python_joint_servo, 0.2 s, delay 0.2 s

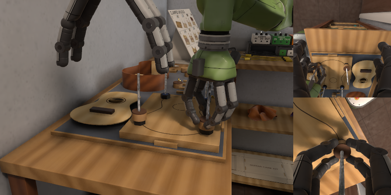R joints -56 19 16 68 134 128 43, 351 210 62, 0 0 -100, -85 53 0, 13, tips 19 -14 146, 18 15 146, -18 14 146, -18 -14 146. L joints 26 -5 72 51 75 -165 -131, 476 395 221, 0 0 -100, 100 1 0, 126, tips 18 74 147, 18 -74 147, -18 -74 147, -18 74 147. Torso joints 774. Base. Camera 324 726 293, 28 -90 -34, -95 -30 0
right.servo_j([-0.986, 0.332, 0.273, 1.182, 2.346, 2.227, 0.747])
right.gripper.move(0.013)
right.move_thumb(0.019, -0.014, 0.146)
right.move_index(0.018, 0.015, 0.146)
right.move_middle(-0.018, 0.014, 0.146)
right.move_ring(-0.018, -0.014, 0.146)
left.servo_j([0.460, -0.085, 1.254, 0.897, 1.315, -2.882, -2.280])
left.gripper.move(0.126)
left.move_thumb(0.018, 0.074, 0.147)
left.move_index(0.018, -0.074, 0.147)
left.move_middle(-0.018, -0.074, 0.147)
left.move_ring(-0.018, 0.074, 0.147)
torso.move(0.774)
base.move(0.000, 0.000, 0.000)

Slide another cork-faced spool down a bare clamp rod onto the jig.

right.servo_j([-0.985, 0.296, 0.412, 1.208, 2.187, 2.458, 0.587])
right.gripper.move(0.033)
right.move_thumb(0.019, -0.024, 0.147)
right.move_index(0.018, 0.025, 0.146)
right.move_middle(-0.018, 0.024, 0.146)
right.move_ring(-0.018, -0.024, 0.146)
left.servo_j([0.460, -0.086, 1.255, 0.898, 1.315, -2.882, -2.280])
